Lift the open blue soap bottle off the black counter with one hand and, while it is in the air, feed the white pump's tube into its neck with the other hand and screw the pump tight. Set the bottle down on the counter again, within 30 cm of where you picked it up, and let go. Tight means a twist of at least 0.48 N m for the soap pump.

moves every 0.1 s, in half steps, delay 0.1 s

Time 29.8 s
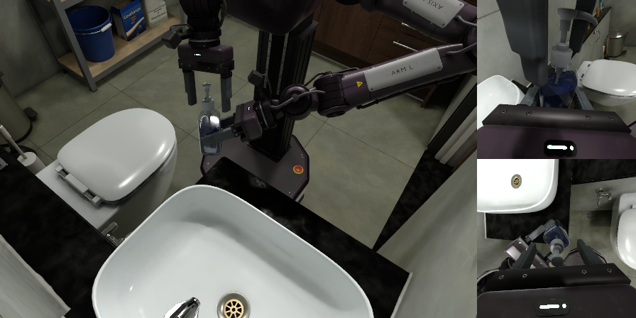C554 R485632379506591458411523538082e427541451 L482647372408537486503542591060e614588382

R498498502493410541500 L500498502
R500498504495420536500
R500498504496438528500
R498498502497466516500
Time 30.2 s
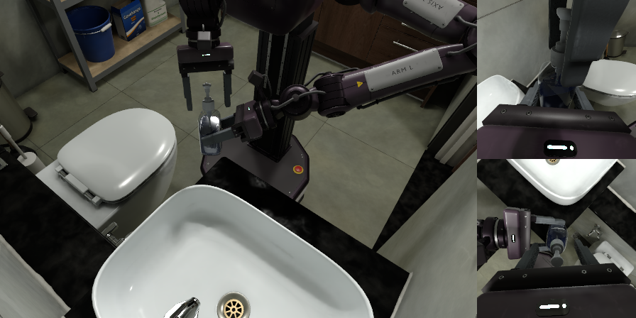C554 R485632379506591458404493472065e431535454 L482647372408537486503542591060e614588382

R500500502498488504500
R500500504500498500500
hold
hold
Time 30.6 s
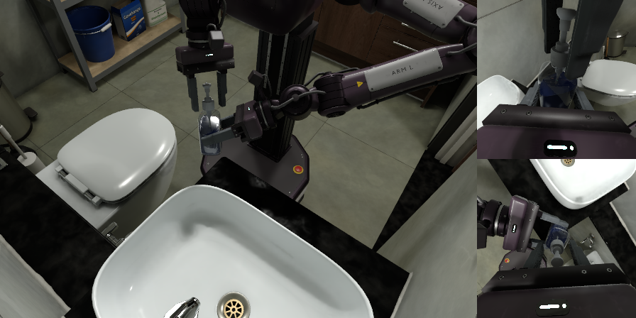C554 R485632379506591458410486458052e432534454 L482647372408537486503542591060e614588382

hold
R500498502500500500460
R500498502500500500460
R498498504500500500460
hold
R500498502500500500461
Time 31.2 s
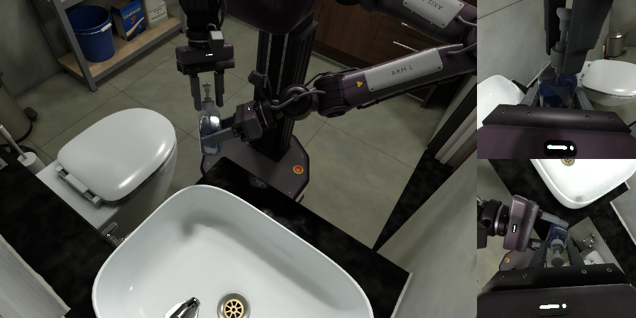C554 R485632379506591459410487458032e432534454 L482647372408537486503542591060e614588382

hold
hold
hold
R500498504500514494500
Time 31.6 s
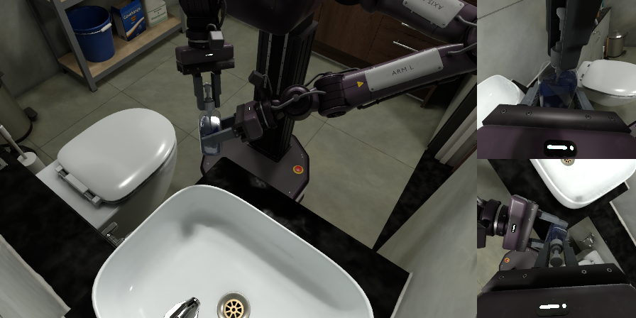C554 R485632379506591459410486458025e432534454 L482647372408537486503542591060e614588382

R500498504501536482500e494508496
R500500504502558472500
R500500502503574466500
R500500502505582462500
